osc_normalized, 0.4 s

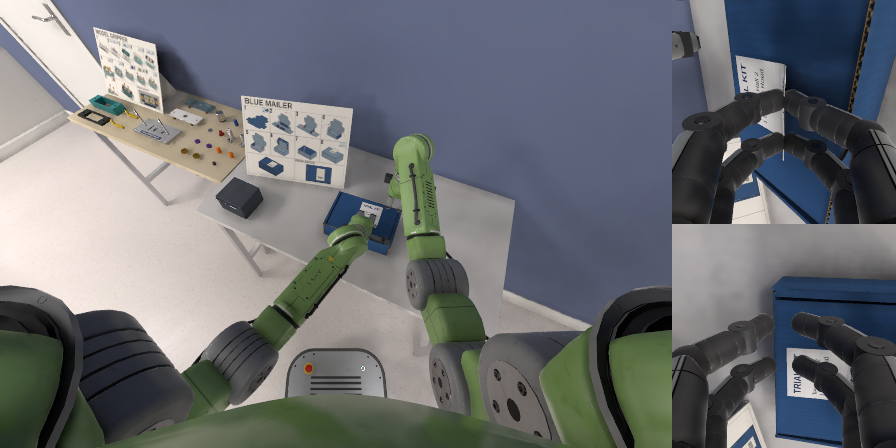R 599 -199 135, 15 -5 -99, -93 34 -16, 11, tips 18 -14 146, 18 13 147, -18 14 147, -18 -14 146. L 534 -98 101, 66 -28 -70, -65 27 -71, 0, tips 18 5 146, 18 -6 146, -18 -5 146, -18 6 145. Base. Head 0 58. Camera 101 -2 796, 53 0 -85, 0 -100 0

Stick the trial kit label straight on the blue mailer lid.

[0.116, 0.388, -0.110, 0.053, 0.154, 0.006, 0.81, 0.000, 0.000, 0.000, 0.000, 0.000, 0.000, 0.000, 0.000, 0.000, 0.000, 0.000, 0.000, 0.000, 0.004, -0.009, 0.001, 0.000, -0.014, 1.00, 0.000, 0.000, 0.000, 0.000, 0.000, 0.000, 0.000, 0.000, 0.000, 0.000, 0.000, 0.000, 0.000, 0.000, 0.000, 0.000, 0.000]
